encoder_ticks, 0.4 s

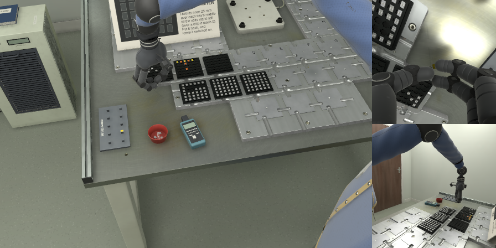R joints 119 17 -122 82 -71 30 81, 886 -86 61, 0 0 -100, 32 95 0, 0, tips 0 -11 159, 15 11 160, -15 7 160. Torso joints 509. Base. Camera 195 644 1046, 39 -50 -77, -82 -58 -3
3400,2242,656,2978,1241,2390,2968,0,0,-11,159,15,11,160,-15,7,160,509,0,0,2048

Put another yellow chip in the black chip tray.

3402,2341,663,3014,1204,2357,3214,0,0,-9,158,15,8,159,-15,7,160,507,0,0,2048
